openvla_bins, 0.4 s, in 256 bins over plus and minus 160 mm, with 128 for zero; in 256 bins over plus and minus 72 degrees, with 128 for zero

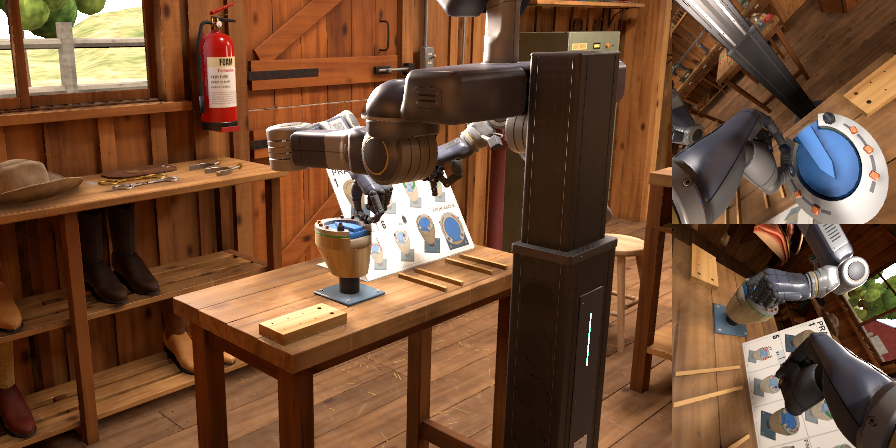R 241 -80 1799, -16 89 42, -99 -14 -9, 0, tips 21 44 80, 17 48 125, 7 44 74, -10 40 66, -22 39 60. L 74 -1 1704, 1 97 25, -61 -19 77, 3, tips 18 -33 106, 18 -59 108, 7 -45 63, -10 -43 56, -22 -42 51. Base. Camera 1394, -1 -97 -25

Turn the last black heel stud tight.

128 128 128 128 128 128 0 128 128 128 128 128 128 128 128 128 128 128 128 128 128 128 127 128 129 128 102 121 28 128 134 130 128 122 129 128 128 128 128 128 128 128 128 128 128 128 128
